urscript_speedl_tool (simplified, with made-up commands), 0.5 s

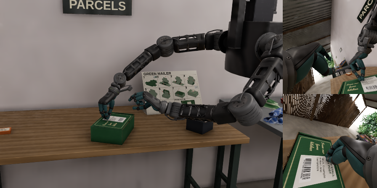R -174 499 1413, -3 99 -15, -63 -13 -76, 0, tips 16 42 124, 24 51 125, 7 49 124, -10 42 57. L -32 388 1306, -89 40 21, 43 90 10, 19, tips 15 -23 124, 15 -70 125, 6 -44 74, -10 -41 66. Base. Camera 597, 1 25 97, 100 -3 0

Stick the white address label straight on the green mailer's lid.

right: speedl(in_tool([0.035, -0.011, -0.024, 0.00, 0.00, 0.00]), a=5)
right: rq_move(255)
right: set_thumb([0.002, 0.013, -0.004])
right: set_index([-0.002, -0.007, -0.002])
right: set_middle([-0.002, -0.007, -0.002])
right: set_ring([0.000, 0.002, -0.002])
left: speedl(in_tool([0.000, 0.000, 0.000, 0.00, 0.00, 0.00]), a=5)
left: rq_move(204)
left: set_thumb([0.000, 0.000, 0.000])
left: set_index([0.000, 0.000, 0.000])
left: set_middle([0.000, 0.000, 0.000])
left: set_ring([0.000, 0.000, 0.000])
set_base([0.000, 0.000, 0.000])
